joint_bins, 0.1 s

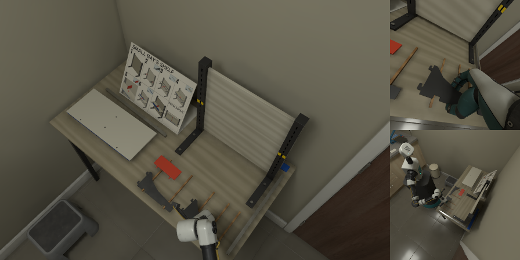R joints 16 55 112 -144 91 -119, 456 -362 79, 1 16 -99, 71 -69 -11, 40, tips 16 16 124, 24 73 126, 6 69 125, -10 43 56, -22 42 50. Torso joints 278. Base. Camera 97 -379 1410, 51 6 -86, 15 -99 2

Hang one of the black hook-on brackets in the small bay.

133 131 121 141 129 137 66 128 128 128 128 128 128 128 128 128 128 128 128 128 128 128 128 128 128 128
